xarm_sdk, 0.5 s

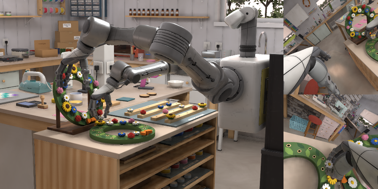R 688 147 944, 0 0 -100, 56 83 0, 23, tips 15 30 134, 26 70 136, 6 69 135, -11 47 60. L 523 498 1152, 0 0 -100, -100 0 0, 104, tips 9 10 133, 25 -112 135, 6 -113 135, -11 -113 131. Base. Camera -546 1704 1421, 53 -82 -19, -84 -54 1
right.set_servo_cartesian([687.8, 147.2, 944.2, 179.9, 0.0, 146.0])
right.set_gripper_position(188)
right.move_thumb(15.2, 30.0, 133.8)
right.move_index(25.9, 69.7, 136.0)
right.move_middle(6.4, 68.6, 135.0)
right.move_ring(-10.7, 47.1, 60.1)
left.set_servo_cartesian([523.3, 497.6, 1151.6, 179.9, 0.0, -90.0])
left.set_gripper_position(850)
left.move_thumb(8.8, 9.9, 133.1)
left.move_index(24.9, -112.5, 134.8)
left.move_middle(6.5, -112.6, 135.3)
left.move_ring(-11.3, -113.2, 131.3)
base.move(0.0, 0.0, 0.0)

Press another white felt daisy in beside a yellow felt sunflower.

right.set_servo_cartesian([689.7, 145.8, 923.7, 179.8, -0.1, 146.0])
right.set_gripper_position(61)
right.move_thumb(16.2, 54.0, 125.8)
right.move_index(22.9, 53.6, 130.0)
right.move_middle(6.3, 59.3, 131.9)
right.move_ring(-11.1, 46.5, 60.2)
left.set_servo_cartesian([523.3, 497.4, 1151.6, 179.9, 0.0, -90.0])
base.move(-0.1, 0.1, 0.0)
